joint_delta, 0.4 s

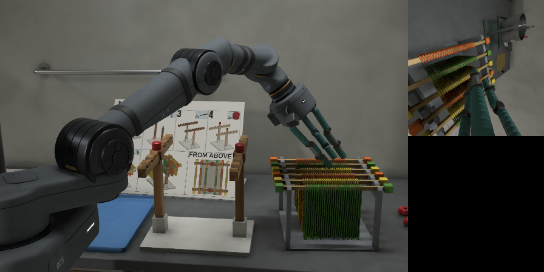R joints -40 -19 62 39 -54 70 -73, 621 551 189, 61 6 -79, 63 56 53, 32. Torso joints 748. Base. Camera 504 -713 581, -16 95 -26, 99 16 -2

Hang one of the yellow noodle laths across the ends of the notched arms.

R518478514521497469538500 B500500500
